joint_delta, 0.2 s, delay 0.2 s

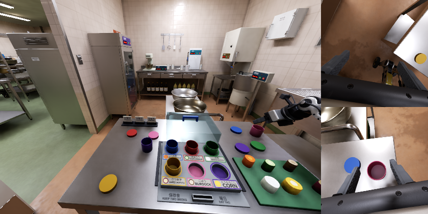R joints 73 67 -66 51 -85 55 -23, 581 -595 96, 64 1 -77, 2 -100 0, 69. L joints 103 94 -72 118 -81 112 41, 307 428 219, 14 4 -99, 26 -96 -1, 110. Torso joints 376. Base. Camera 131 -6 429, 89 -6 -45, -7 -100 0

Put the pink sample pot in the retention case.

R453486500482520452484500
